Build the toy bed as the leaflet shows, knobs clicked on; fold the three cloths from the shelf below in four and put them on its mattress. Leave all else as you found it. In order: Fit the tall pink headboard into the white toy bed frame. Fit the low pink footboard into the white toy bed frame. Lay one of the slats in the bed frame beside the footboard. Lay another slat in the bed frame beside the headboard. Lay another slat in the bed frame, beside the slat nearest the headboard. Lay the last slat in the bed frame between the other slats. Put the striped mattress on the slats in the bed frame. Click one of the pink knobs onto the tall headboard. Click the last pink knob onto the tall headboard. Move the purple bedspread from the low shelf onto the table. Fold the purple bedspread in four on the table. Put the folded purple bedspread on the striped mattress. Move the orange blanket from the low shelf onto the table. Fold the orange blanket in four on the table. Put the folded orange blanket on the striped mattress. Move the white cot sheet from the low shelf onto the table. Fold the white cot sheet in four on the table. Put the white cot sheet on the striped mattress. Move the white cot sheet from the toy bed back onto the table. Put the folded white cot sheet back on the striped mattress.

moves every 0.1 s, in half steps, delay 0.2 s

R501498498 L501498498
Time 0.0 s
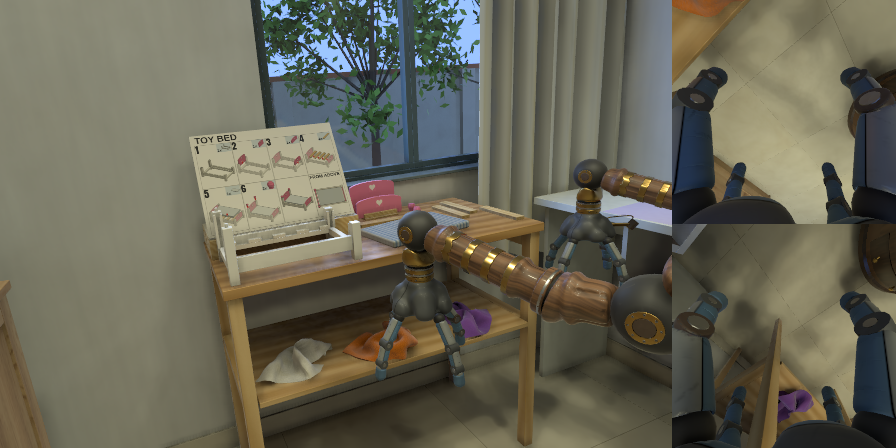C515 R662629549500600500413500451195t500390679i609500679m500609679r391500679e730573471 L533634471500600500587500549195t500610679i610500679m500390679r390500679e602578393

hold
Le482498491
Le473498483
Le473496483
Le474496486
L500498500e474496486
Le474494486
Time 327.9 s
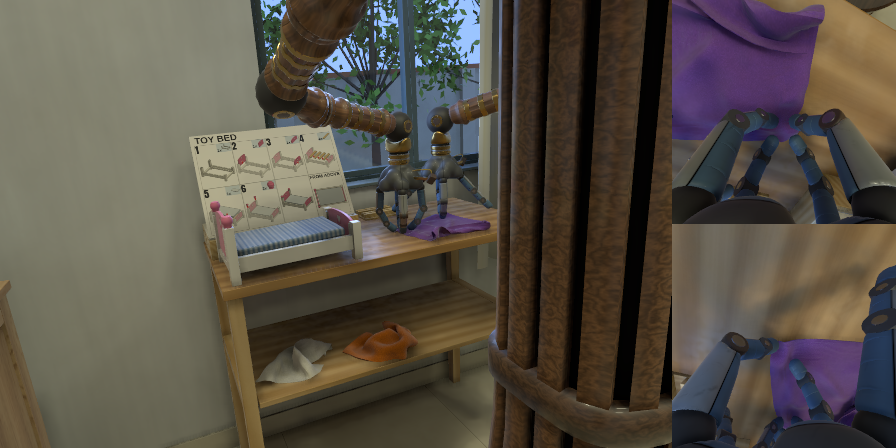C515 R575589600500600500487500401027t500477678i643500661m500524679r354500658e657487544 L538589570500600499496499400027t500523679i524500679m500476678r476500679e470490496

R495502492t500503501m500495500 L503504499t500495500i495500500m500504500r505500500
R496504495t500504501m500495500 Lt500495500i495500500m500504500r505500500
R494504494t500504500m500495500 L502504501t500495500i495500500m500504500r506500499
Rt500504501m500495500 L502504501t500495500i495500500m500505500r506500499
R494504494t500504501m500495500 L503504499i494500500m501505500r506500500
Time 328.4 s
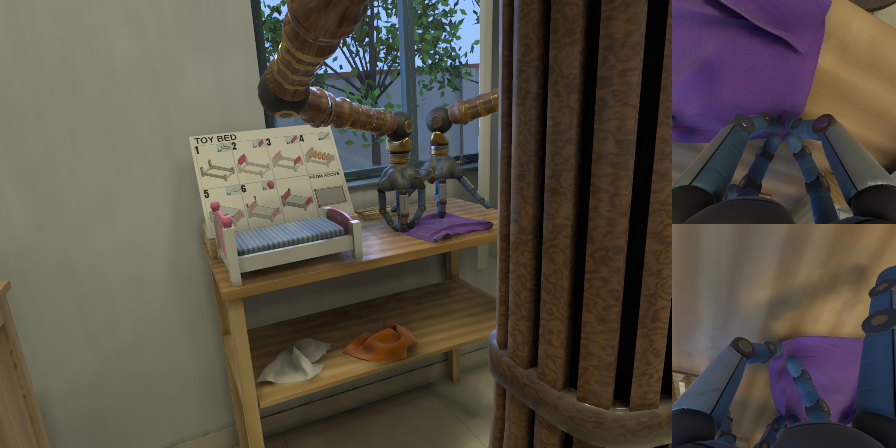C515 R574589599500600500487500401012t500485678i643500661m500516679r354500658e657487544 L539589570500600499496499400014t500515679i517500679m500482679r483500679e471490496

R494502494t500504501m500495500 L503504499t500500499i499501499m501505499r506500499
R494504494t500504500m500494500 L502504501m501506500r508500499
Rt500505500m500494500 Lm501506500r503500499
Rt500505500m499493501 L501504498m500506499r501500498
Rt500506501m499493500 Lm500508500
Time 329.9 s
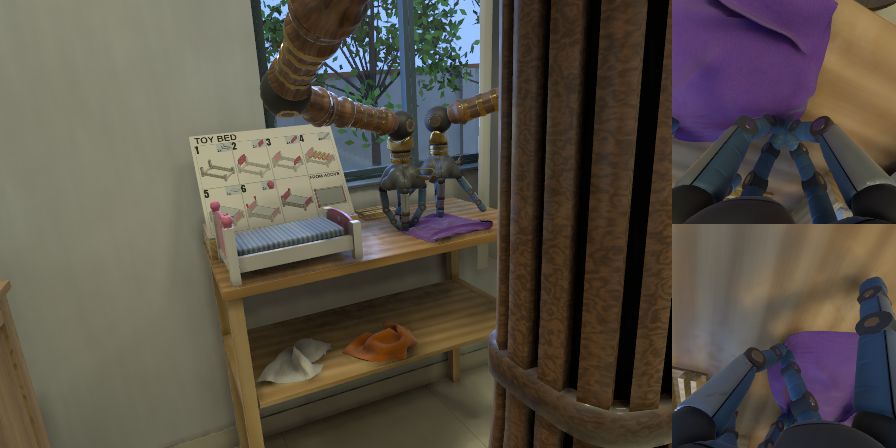C515 R573588598499600500487500401000t500491681i628500671m501504681r371500670e657487544 L540588571500600500496500400000t500512678i512501677m500492679r489500679e472490497

R500488500r509500504 L499490497i475499483
R501480498r507500503 L499484494
R500474496t500527483 L499476494
R500470496r502500501 L500472496
R503468495500502500500i499500500 L502470497500502500500
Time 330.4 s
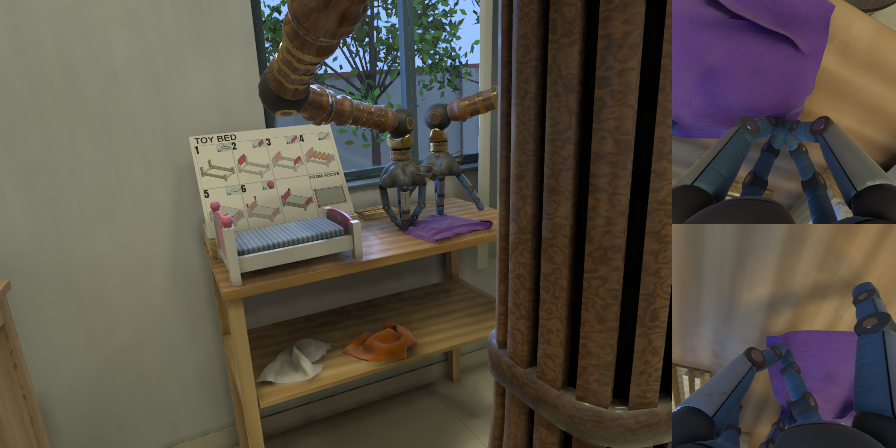C515 R573586599500600500487499401000t500490682i623500674m501503680r383500676e657486544 L540586571500600500496500400000t500511678i509502676m501492679r489500679e471490497

R504470493500506500500 L502472497500506500500
R506472490500508500500t500504497i505500497m499503498r489500495 L502472497500508500500
R508472488500508500500i513500492r481500490 L503472495500508500500e503484507
R506474490500506500500t500503497i516500489r479500487 L503474495500506500500e503482507
R506478490500504500500t500507495i510500493m499492493r488500492 L502478497500506500500
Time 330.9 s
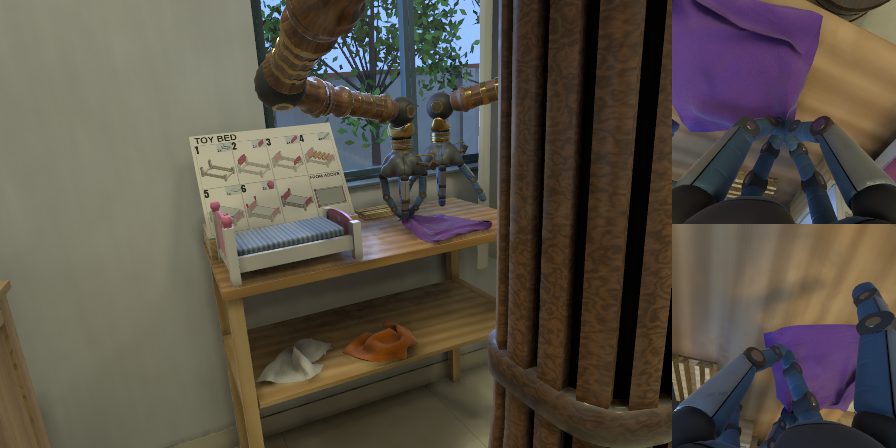C515 R574578597499600500483500401000t500491681i625500673m501506682r378500674e661483544 L541578571500600500492500400000t500511678i510502676m501492679r490500679e469486497

R504484490498504499500t500508496i493500505m499488493r508500505 L501484498
R502488494498504499500t500504498i492500505m499492496r508500505 L501488498500502500500
R500492496t500503498i492500505m499494496r508500505 L500492496
Rt500502499i498500501m499495497r502500501
Rt500502498i503500498m499494496r497500498 L499498497
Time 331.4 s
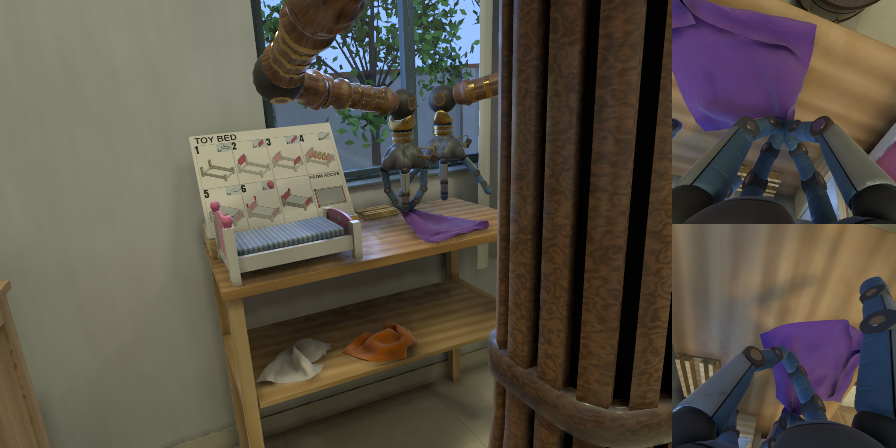C515 R576574596499600499479499402000t500493679i629500670m501509680r372500670e664481543 L542574570500600500488500401000t500511678i510502676m501492679r490500679e469483498

hold
hold
R502500501501498498500t500498499i504500497m499500498r496500497e492494505 L498500496500500496500
R506500506501494498500t500485502i510500493m499512500r490500493 L498500496503500492500
R511502512500490500500t500479501i513500491m499520500r488500492 L495502497505500489500
R515502517500486500500t500481501i511500491m500522501r490500493 L497504498507500485500
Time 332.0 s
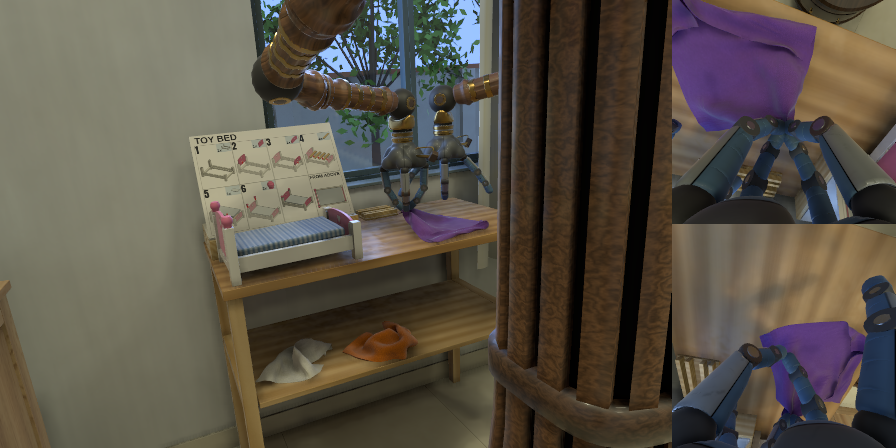C515 R576574596500600500480500402000t500491678i633500668m500509678r368500668e664480543 L542574570502600500488500401000t500511678i510502676m501492679r490500679e468483498

R519504519502486501500t500489499r494500495 L497506498506500483500
R517504518502486501500i503500497m500507500 L498504496506502483500
R515504514500488500500m500502500 L496502495505500484500
R511500509500490500500r497500497 L496502495505500489500
R505500503 L498502496503500492500
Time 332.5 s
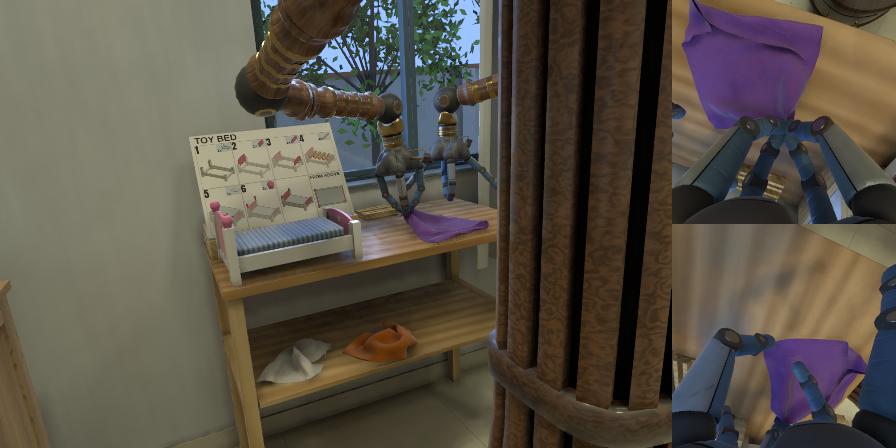C515 R581575601500600500493500400043t500468679i645500658m500532679r356500660e664480543 L541575570515599505488507401000t500511678i510502676m501492679r490500679e460488492

R502498501t500501500m500499500 L499498497
hold
hold
hold
R499498497t500492503i497500503m500508503r500500499
Rt500469508i487500511m500531508r511500508
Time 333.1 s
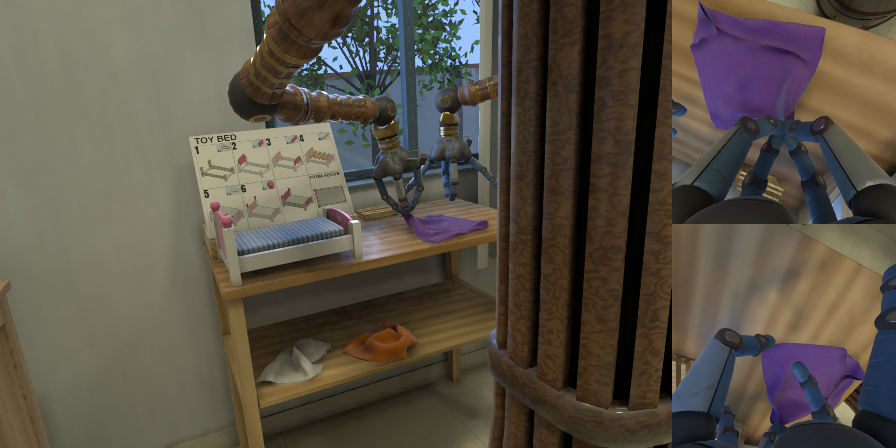C515 R582576603500600500496500400042t500469678i646500657m500531679r356500660e665480543 L541576570520598507488509401000t500511678i510502676m501492679r490500679e457491489

Rt500447506i474500517m500556505r518500512
Rt500439498i469500517m500562498r524500513
Rt500455493i477500511m500548493r515500507
Rt500477494m500526493r509500503
Rt500490497m500511496r505500501
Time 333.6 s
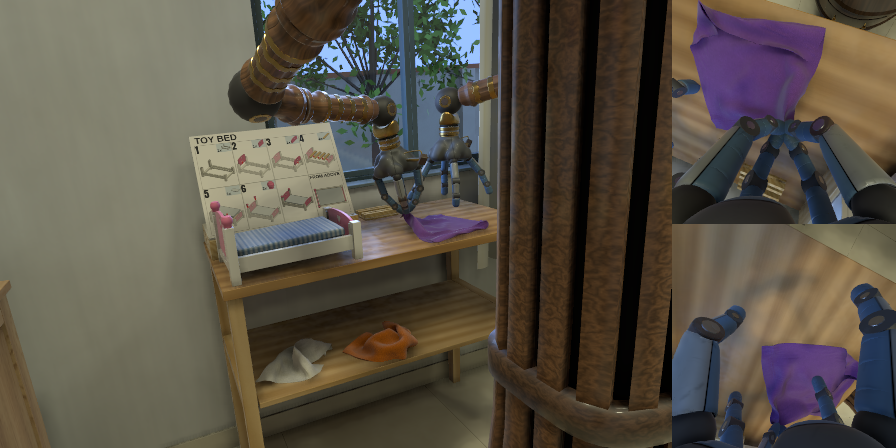C515 R582576603500600500496500400167t500406684i617500676m500592684r382500677e665480543 L541576570520598507488509401000t500511678i510502676m501492679r490500679e457491489

hold
Rt500499499
Rt500504500i498500500m500499500r502500500
Rt500509500i492500500m500493500r508500500
Rt500512500i488500500m500488500r512500500
R498498496t500509500i489500500m500489500r511500500
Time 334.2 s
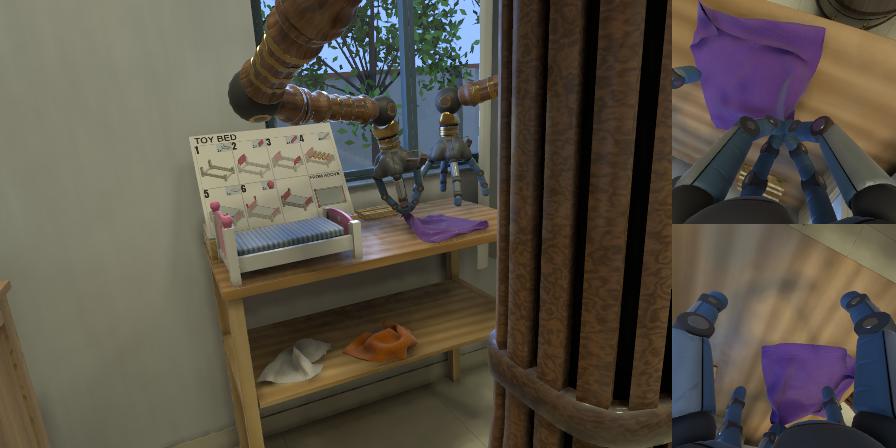C515 R582576603500600500496500400195t500391679i609500679m500609679r391500679e665480543 L541576570520598507488509401000t500511678i510502676m501492679r490500679e457491489

Rt500507499i489500499m500489499r510500499
Rt500505500i489500500m500489500r510500500
Rt500505500i489500500m500489500r511500500
Rt500506500i488500500m500488500r511500500
Rt500508500i488500500m500489500r511500500
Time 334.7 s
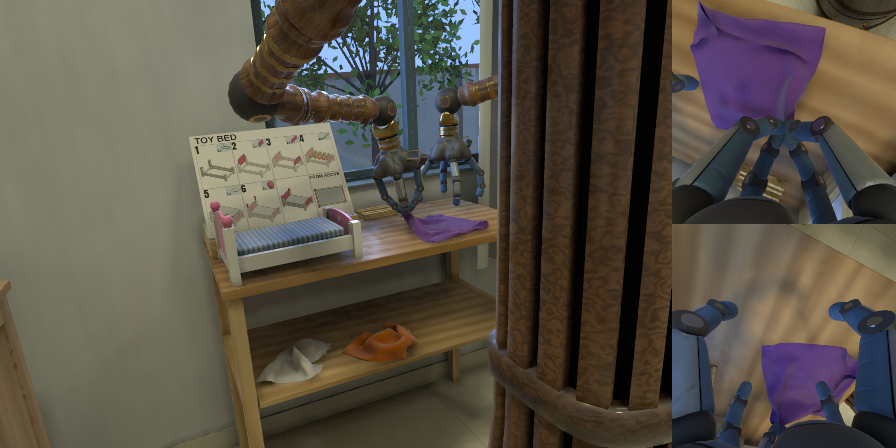C515 R582576602500600500496500400164t500406679i591500679m500591679r409500679e665480543 L541576570520598507488509401000t500511678i510502676m501492679r490500679e457491489

Rt500508500i488500500m500488500r511500500
Rt500509500i488500500m500488500r511500500
Rt500509500i488500500m500488500r511500500
Rt500509500i488500500m500488500r512500500
Rt500509500i488500500m500488500r512500500
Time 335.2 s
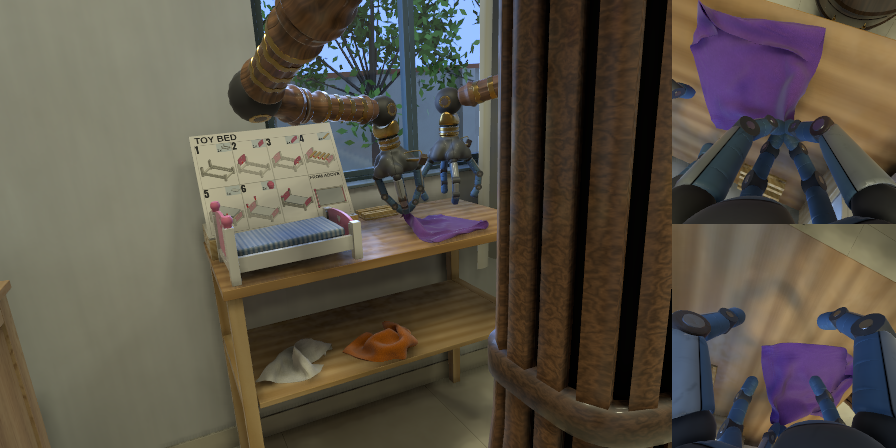C515 R582576602500600500496500400138t500417679i574500679m500574679r424500679e665480543 L541576570520598507488509401000t500511678i510502676m501492679r490500679e457491489

Rt500510500i488500500m500488500r512500500
Rt500512500i488500500m500488500r512500500
Rt500512500i488500500m500488500r513500500
Rt500512500i488500500m500488500r513500500
Rt500512500i488500500m500487500r513500500
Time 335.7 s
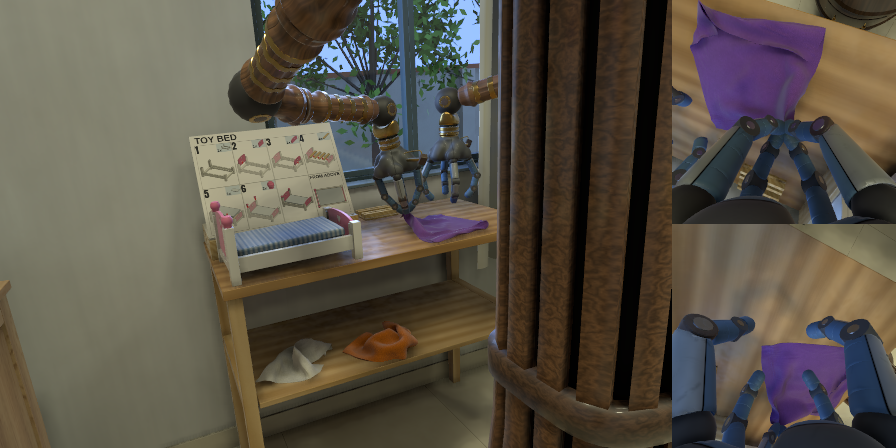C515 R582576602500600500496500400100t500435679i554500679m500554679r444500679e665480543 L541576570520598507488509401000t500511678i510502676m501492679r490500679e457491489

Rt500513500i487500500m500487500r513500500
Rt500513500i488500500m500488500r513500500
Rt500513500i494500500m500494500r507500500
Rt500513499i496500499m500496499r505500499
Rt500504498i493500497m500493497r507500497
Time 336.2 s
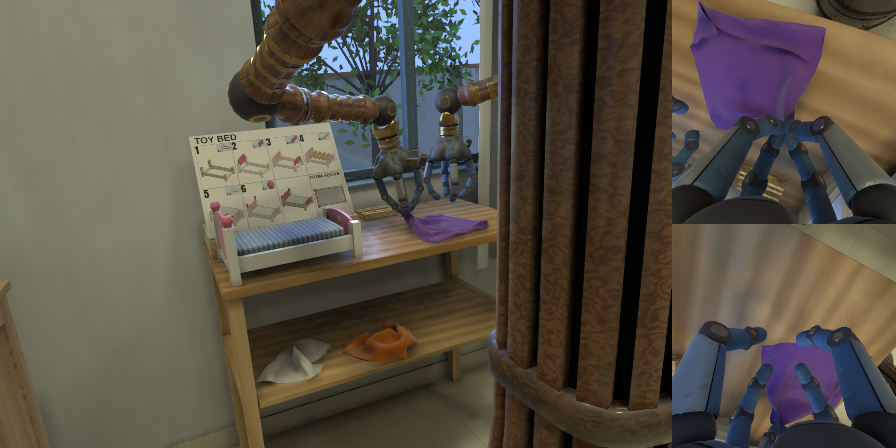C515 R582576602500600500496500400060t500455679i535500679m500535679r464500680e665480543 L541576570520598507488509401000t500511678i510502676m501492679r490500679e457491489

Rt500501500i498500500m500498500r502500500
Rt500501500i501500500m500501500r500500501
Rt500508498i492500496m500492496r509500496
Rt500500501i501500501m500501501r499500500
Rt500499501i501500501m500501501r499500500
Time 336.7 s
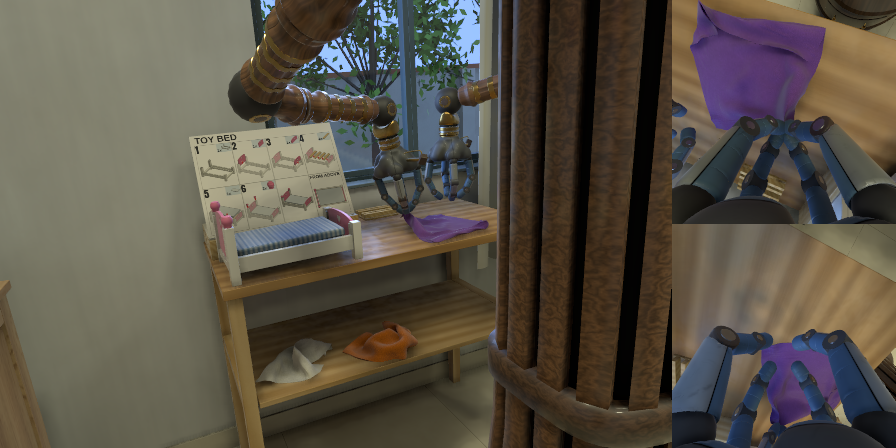C515 R582576602500600500496500400045t500465678i530500678m500530678r469500679e665480543 L541576570520598507488509401000t500511678i510502676m501492679r490500679e457491489

Rt500504499i494500498m500494498r506500498
Rt500501500i501500501m500501501r499500501
Rt500501501i504500502m500504502r496500502
R497498498i506500502m500506502r494500502
R495498497
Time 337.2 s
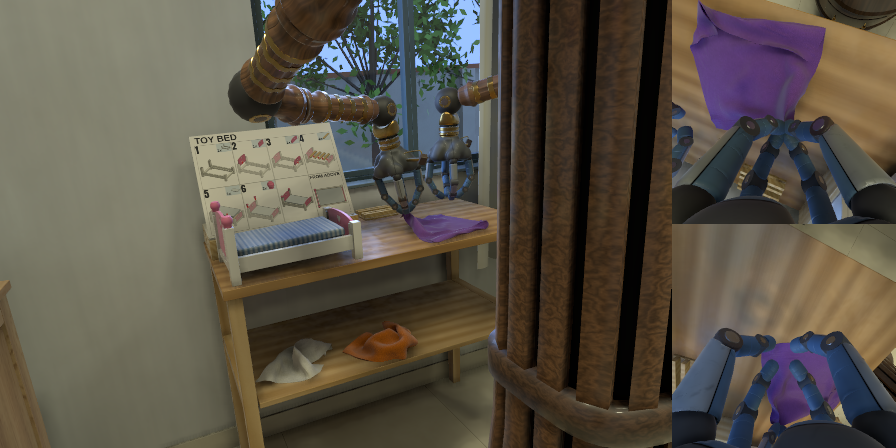C515 R582576602500600500496500400035t500470678i525500677m500525677r475500677e665480543 L541576570520598507488509401000t500511678i510502676m501492679r490500679e457491489

R493500496
R493500496
R493500496
R494498494
R494498494
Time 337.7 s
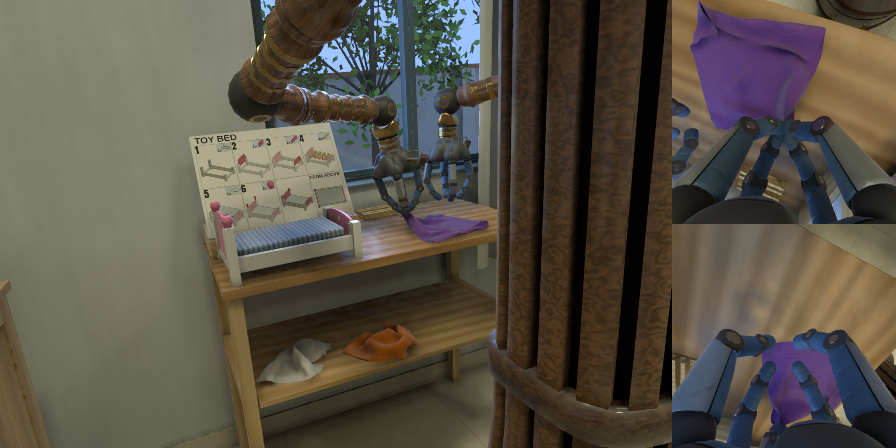C515 R581576602500600500496500400042t500470679i531500679m500531679r469500679e664480543 L541576570520598507488509401000t500511678i510502676m501492679r490500679e457491489

R493500496
R493500496
R493498496
R493498496
R494500494
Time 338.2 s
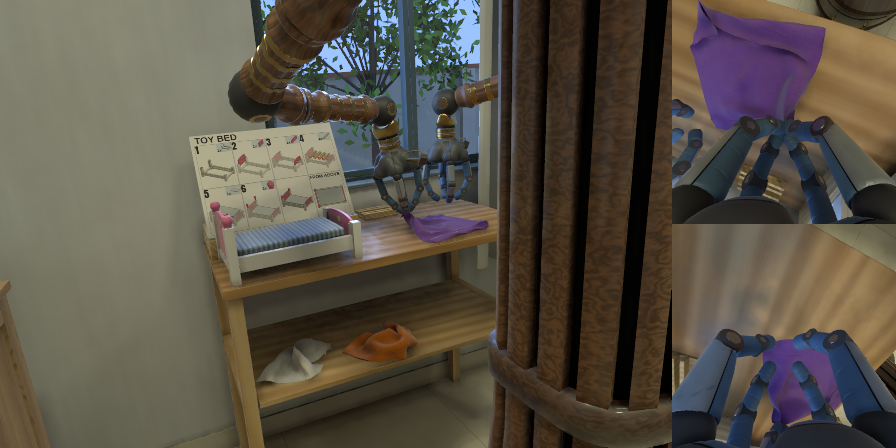C515 R579577602500600500496500400042t500470679i531500679m500531679r469500679e663481543 L541576570520598507488509401000t500511678i510502676m501492679r490500679e457491489

R496500495
R495500497
R495498497
R493498496
R493498496
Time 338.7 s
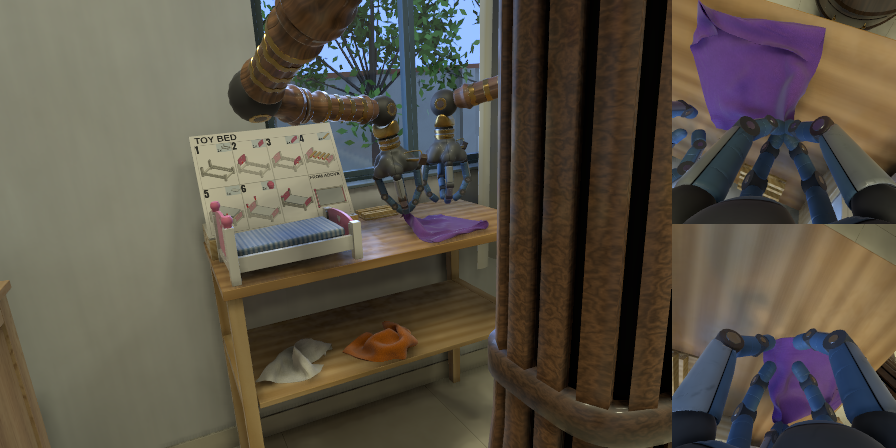C515 R578577601500600500496500400042t500470679i531500679m500531679r469500679e662481544 L541576570520598507488509401000t500511678i510502676m501492679r490500679e457491489

R493500496
R496500495
R494500494
R493498496e487496506
R493498496
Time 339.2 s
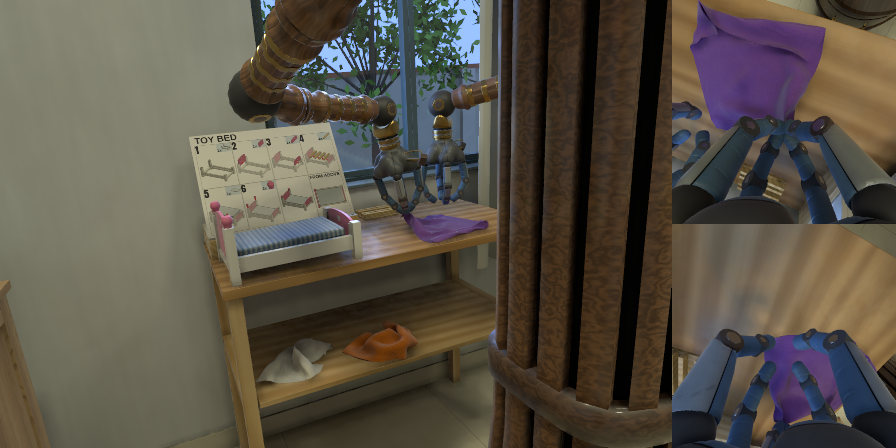C515 R576577601500600500496500400042t500470679i531500679m500531679r469500679e661482544 L541576570520598507488509401000t500511678i510502676m501492679r490500679e457491489

R495498497
R494500494
R493500496
R493500496
R493500496
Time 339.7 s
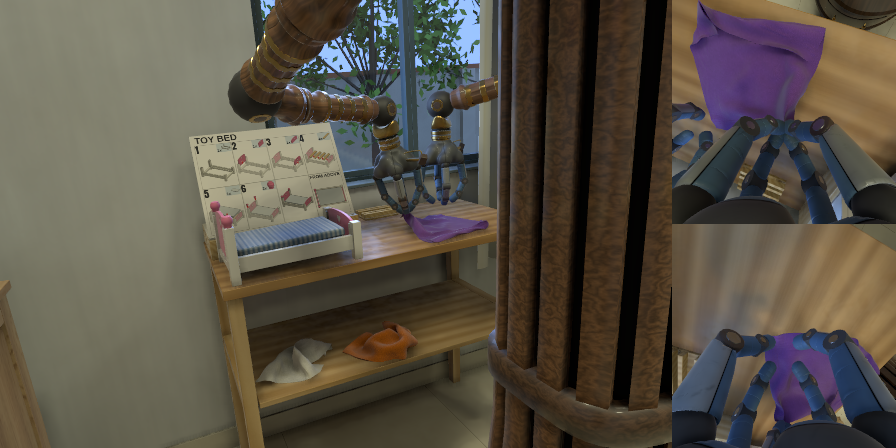C515 R575578600500600500496500400042t500470679i531500679m500531679r469500679e660481544 L541576570520598507488509401000t500511678i510502676m501492679r490500679e457491489

R494498494
R496498495
R495498497
R493500496
R493500496
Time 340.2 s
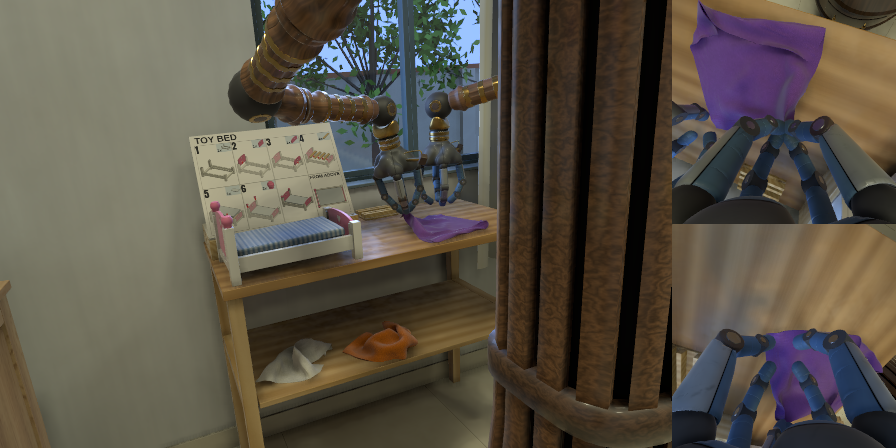C515 R574578599500600500496500400042t500470679i531500679m500531679r469500679e659481545 L541576570520598507488509401000t500511678i510502676m501492679r490500679e457491489

R495500497
R495498497
R494498494
R494500494
R493500496
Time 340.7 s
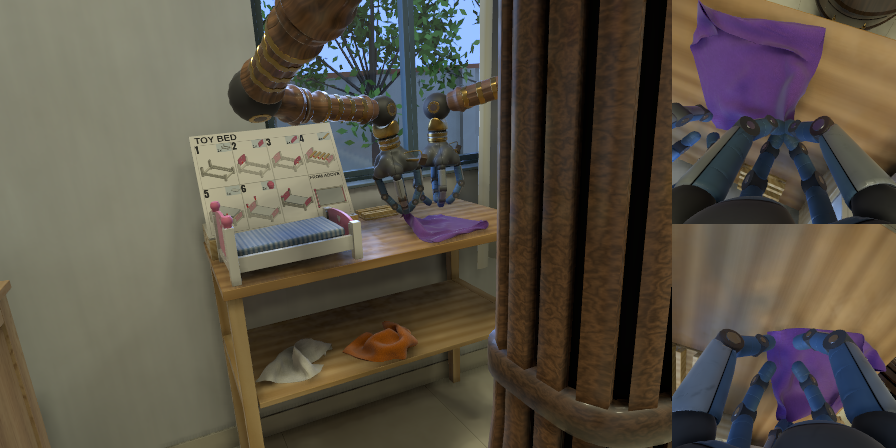C515 R572579599500600500496500400042t500470679i531500679m500531679r469500679e658482545 L541576570520598507488509401000t500511678i510502676m501492679r490500679e457491489

R493500496
hold
R495498497
R493498496
R493500496
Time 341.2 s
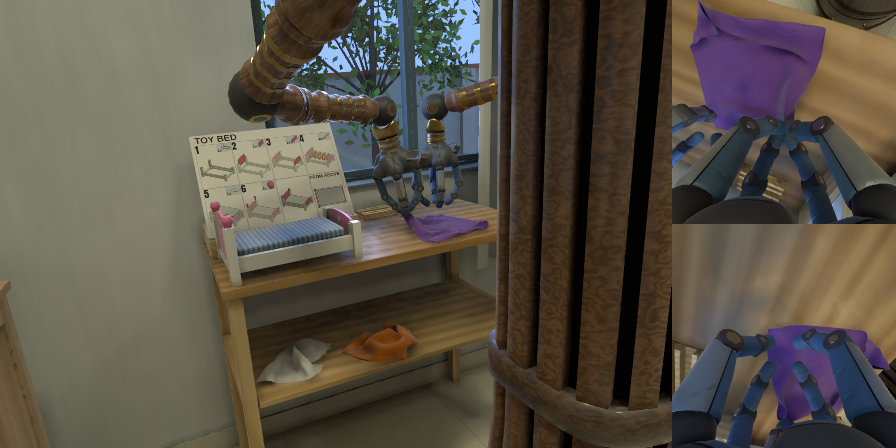C515 R571579598500600500496500400042t500470679i531500679m500531679r469500679e657482545 L541576570520598507488509401000t500511678i510502676m501492679r490500679e457491489

R494500494
R494500494
hold
R497498498
R497498498
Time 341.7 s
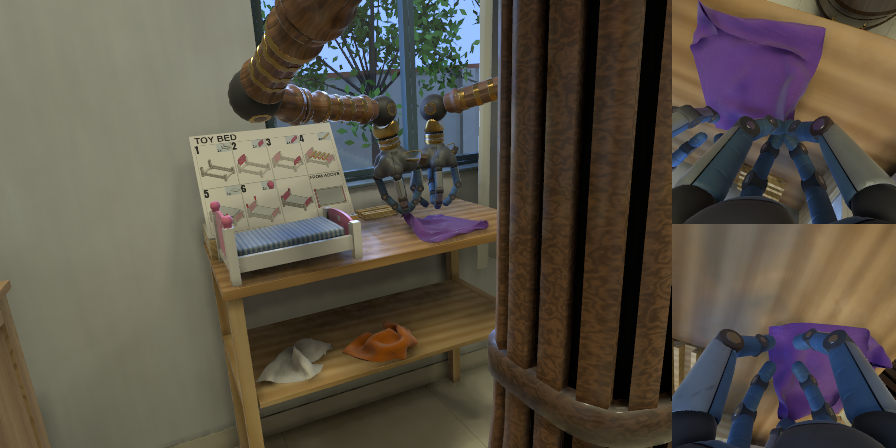C515 R569580598500600500496500400042t500470679i531500679m500531679r469500679e656483545 L541576570520598507488509401000t500511678i510502676m501492679r490500679e457491489

hold
hold
R501502498
R502508501
R502516504
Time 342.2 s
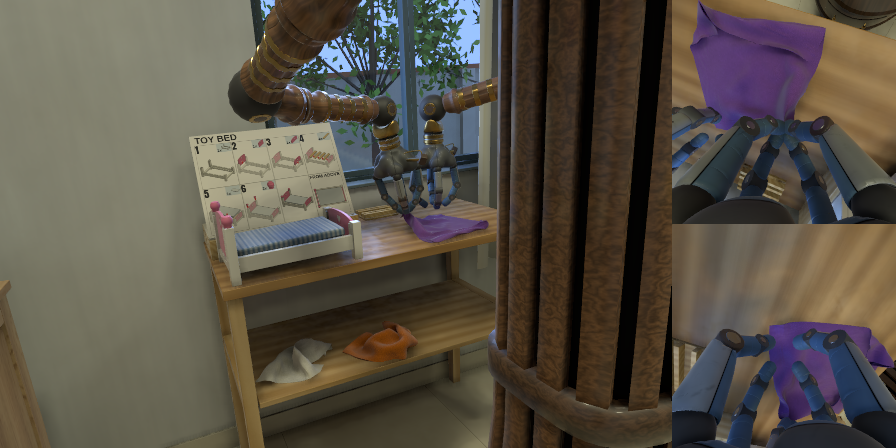C515 R569580598500600500496500400042t500470679i531500679m500531679r469500679e656483545 L541576570520598507488509401000t500511678i510502676m501492679r490500679e457491489

R502520504
R503522502
R502520501
R498516499
R499512497
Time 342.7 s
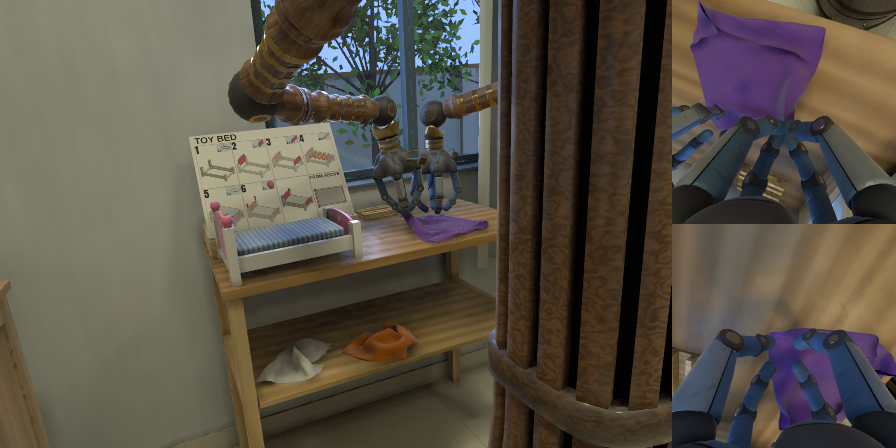C515 R570585599500600499496499400042t500470679i531500679m500531679r469500679e655486545 L541576570520598507488509401000t500511678i510502676m501492679r490500679e457491489

hold
R499500497
hold
R499498497
hold
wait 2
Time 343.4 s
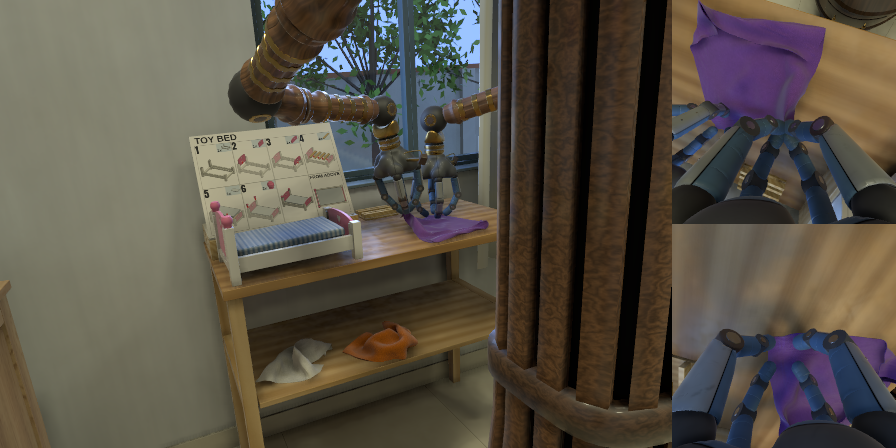C515 R570588599500600500496500400042t500470679i531500679m500531679r469500679e654487544 L541576570520598507488509401000t500511678i510502676m501492679r490500679e457491489

R501498498
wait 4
R499500497
R499502497
R498504499
R498504499
R499504497t500499500
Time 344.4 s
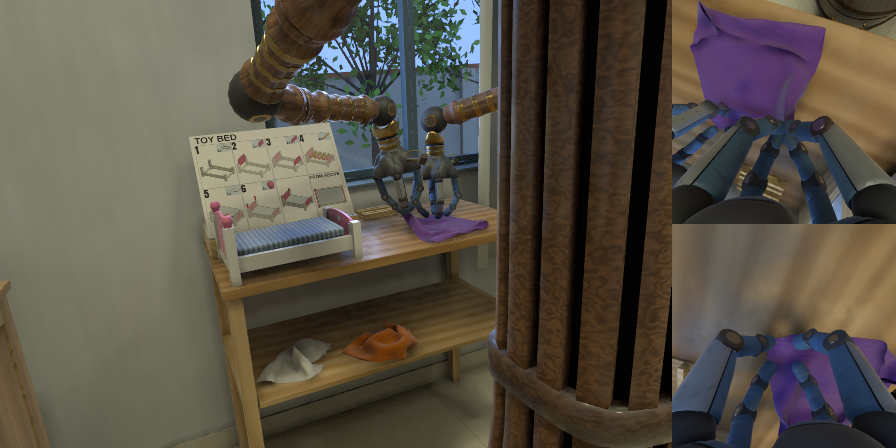C515 R570588599500600500496500400042t500470679i531500679m500531679r469500679e654488544 L541576570520598507488509401000t500511678i510502676m501492679r490500679e457491489

hold
Rt500498500
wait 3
Rt500503500i496500500m500495500r504500500
hold
Rt500504500i496500500m500495500r504500500
Rt500503500i496500500m500495500r504500500
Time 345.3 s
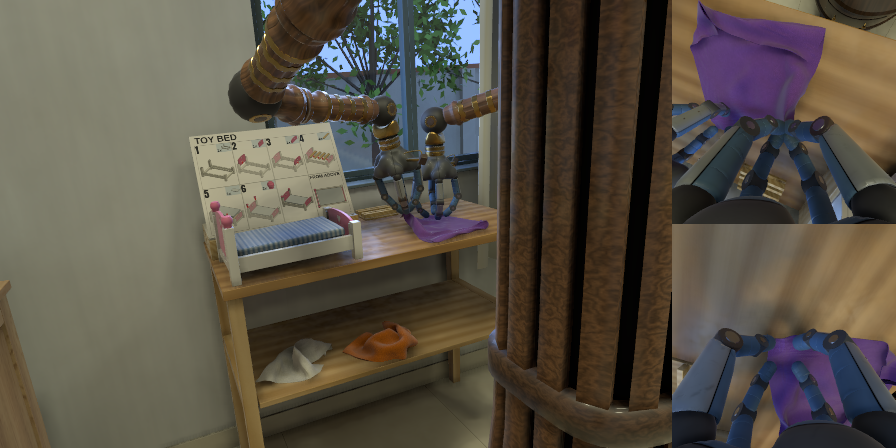C515 R570589600500600500496500400040t500470678i530500678m500530679r470500679e654488544 L541576570520598507488509401000t500511678i510502676m501492679r490500679e457491489

Rt500503501i496500501r504500501
Rt500503501i496500501m500496501r504500501
Rt500504500i496500500m500495500r504500500
Rt500505500i495500500m500495500r505500500
Rt500505500i495500500m500494500r505500500
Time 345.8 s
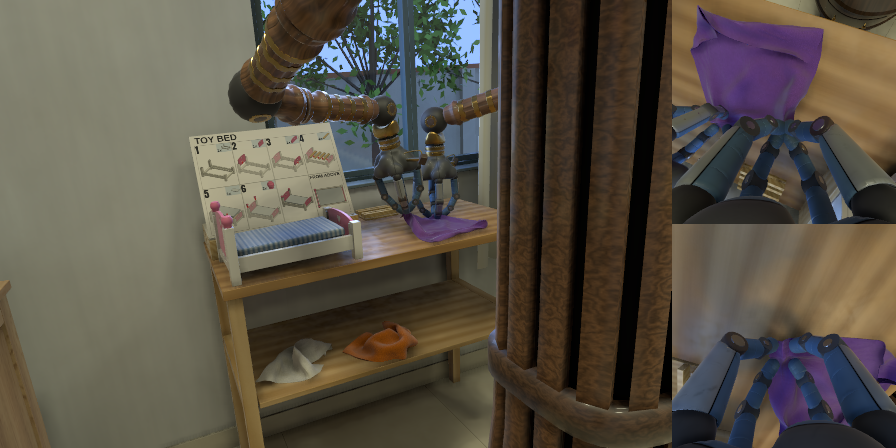C515 R570589600500600500496500400027t500476679i523500679m500523679r477500679e654488544 L541576570520598507488509401000t500511678i510502676m501492679r490500679e457491489

Rt500504500i495500500m500495500r505500500
Rt500505500i495500500m500495500r505500500
Rt500505500i495500500m500495500r505500500
Rt500505500i495500500m500495500r505500500
R499502497t500505500i494500500m500499500r506500500
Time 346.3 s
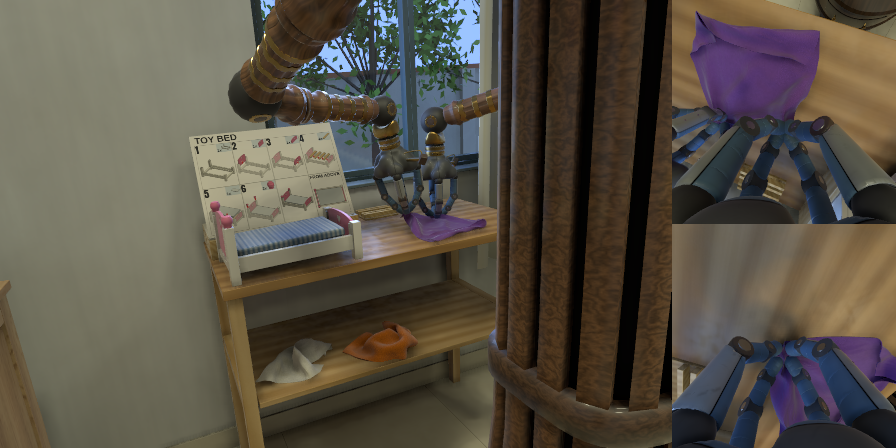C515 R570589600500600500496500400012t500483679i516500679m500515679r485500679e654488544 L541576570520598507488509401000t500511678i510502676m501492679r490500679e457491489

Rt500506499i493500499m500499499r502500499
Rt500507499i498500498
Rt500504498i495500497m500495497r505499497
R499504494t500510494i484499491m500483492r517499492
R499502494t500517489i473499484m500473484r527499484
